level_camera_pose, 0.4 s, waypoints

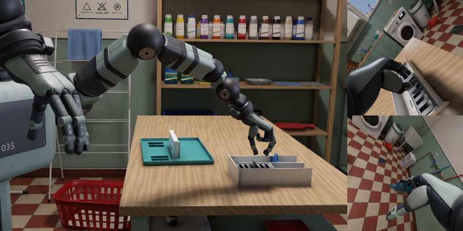R -159 137 540, 0 100 0, 84 0 -54, 81, tips 13 -10 103, 18 89 104, 3 90 105, -11 90 102. L 255 315 1126, 2 100 -3, -100 2 -3, 16, tips 13 -25 104, 20 -54 105, 5 -54 105, -8 -34 56. Base. Camera 419, 0 19 98, 100 -1 0
R460534385500600500584500446081t500500500i500500500m500500500r500500500 L564579532502600497400502497016t500500500i500500500m500500500r500500500 B500500500

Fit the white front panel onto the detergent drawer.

L561578536502600497400502497024t500505500i500495500m500495500r500500499
